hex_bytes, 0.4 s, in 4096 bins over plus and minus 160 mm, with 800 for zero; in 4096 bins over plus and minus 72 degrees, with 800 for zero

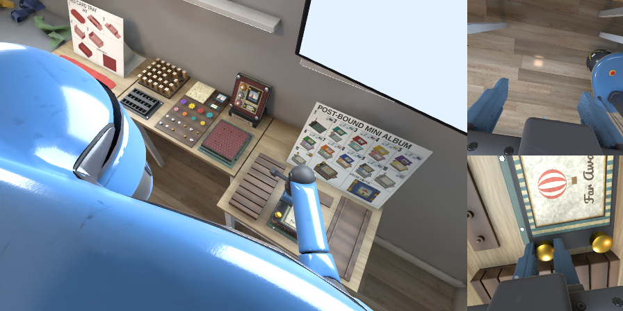R 206 862 268, 0 100 0, -52 0 -85, 24. L -467 738 501, 0 100 0, 84 0 -54, 94. Base. Camera 938, 0 88 47, 100 0 0

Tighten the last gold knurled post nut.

8008008008008008005D8800800800800800800000800800800
